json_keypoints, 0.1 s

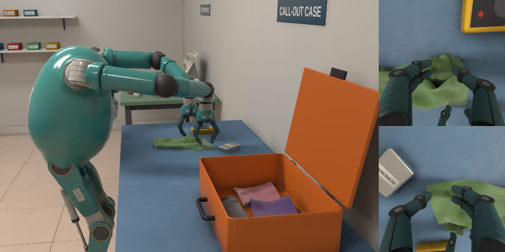R 549 -105 837, 0 -1 -100, -100 0 0, 38, tips 0 -28 146, 12 27 147, -12 27 147. L 495 30 835, 0 0 -100, 100 2 0, 38, tips 0 28 145, 12 -27 146, -12 -27 147. Base. Camera 241 -1903 1419, 12 95 -27, 99 -13 -1
{"right": {"points": [549.6, -104.4, 957.4, 578.4, -105.1, 837.4, 520.5, -105.3, 837.4], "thumb": [0.0, -28.4, 145.6], "index": [11.5, 26.6, 146.7], "middle": [-11.5, 26.6, 146.6]}, "left": {"points": [494.6, 30.0, 955.4, 523.9, 30.5, 835.4, 465.8, 29.4, 835.3], "thumb": [0.0, 28.2, 145.4], "index": [11.5, -26.9, 146.3], "middle": [-11.5, -27.2, 146.8]}, "base": [0.0, 0.0, 0.000]}

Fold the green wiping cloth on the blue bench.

{"right": {"points": [549.4, -104.6, 945.5, 578.4, -105.2, 825.5, 520.6, -105.4, 825.5], "thumb": [0.0, -28.5, 145.6], "index": [11.5, 26.7, 146.6], "middle": [-11.5, 26.7, 146.6]}, "left": {"points": [494.8, 30.3, 943.5, 524.2, 30.6, 823.6, 466.1, 29.4, 823.4], "thumb": [0.0, 28.3, 145.4], "index": [11.5, -26.2, 146.2], "middle": [-11.5, -27.1, 146.1]}, "base": [0.0, -0.1, 0.000]}
